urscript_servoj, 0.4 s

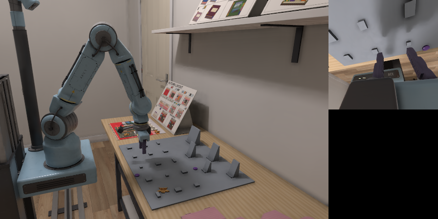R joints 29 26 22 137 -33 24 14, 394 -64 76, 0 0 -100, -6 -100 0, 48. Torso joints 499. Base. Camera 114 -1023 541, 37 89 -28, 93 -38 0
servoj([0.5092, 0.4547, 0.3799, 2.3964, -0.5772, 0.4152, 0.2369])
rq_move(85)
set_torso([0.499])
set_base([0.000, 0.000, 0.0000])

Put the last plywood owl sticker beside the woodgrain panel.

servoj([0.8260, 0.5314, 0.4083, 2.2834, -0.6511, 0.4858, -0.1819])
